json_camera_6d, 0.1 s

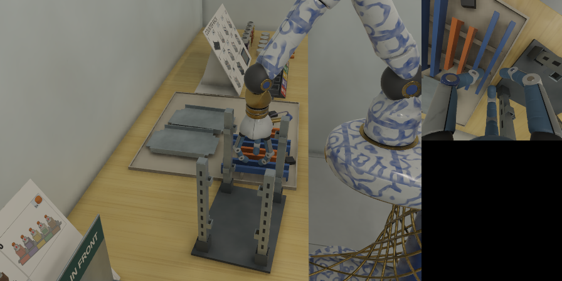R 124 45 1128, 2 79 62, -28 60 -75, 34, tips 0 -25 147, 21 12 146, -22 13 147. Base. Camera 749, 0 -84 -55
{"arm": {"position": [0.124, 0.045, 1.128], "rotation": [0.961, 0.152, -0.231, -0.276, 0.600, -0.751], "gripper": 0.034, "thumb": [0.000, -0.025, 0.147], "index": [0.021, 0.012, 0.146], "middle": [-0.022, 0.013, 0.147]}, "base": [0.000, 0.000, 0.000]}

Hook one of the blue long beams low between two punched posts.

{"arm": {"position": [0.125, 0.054, 1.136], "rotation": [0.979, 0.110, -0.171, -0.202, 0.606, -0.769], "gripper": 0.034, "thumb": [0.000, -0.024, 0.147], "index": [0.022, 0.013, 0.146], "middle": [-0.023, 0.013, 0.147]}, "base": [0.000, 0.000, 0.000]}
